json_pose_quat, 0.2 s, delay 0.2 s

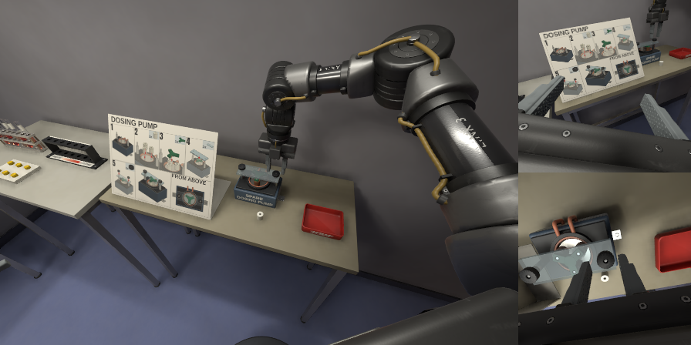R 594 -193 1008, 0 0 -100, -50 -86 0, 38. L 447 468 1083, 63 -76 -15, -76 -56 -34, 110. Head -14 44. Camera 130 -19 1467, 70 -17 -70, -24 -97 0
{"right": {"position": [0.594, -0.193, 1.008], "rotation": [0.001, 0.966, -0.260, -0.001], "gripper": 0.038}, "left": {"position": [0.447, 0.468, 1.083], "rotation": [0.171, 0.621, -0.437, 0.628], "gripper": 0.110}, "head": [-0.243, 0.769]}

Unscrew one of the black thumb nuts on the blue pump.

{"right": {"position": [0.594, -0.193, 0.989], "rotation": [0.001, 0.954, -0.301, -0.001]}, "left": {"position": [0.446, 0.468, 1.083]}}
